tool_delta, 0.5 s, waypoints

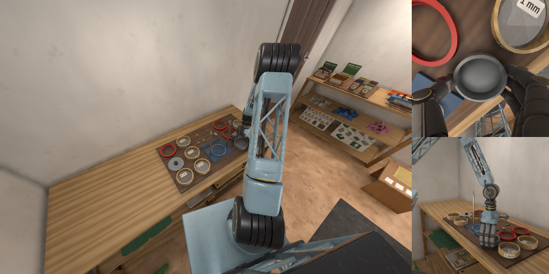R 280 837 696, 0 100 0, 95 0 -30, 106, tips 0 -66 176, 30 58 178, 0 63 178, -30 57 178. Head -17 48. Camera 884, 0 74 67, 100 0 0

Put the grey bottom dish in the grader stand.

R500500448500500480485t500511500i500494500m500488500r500496500
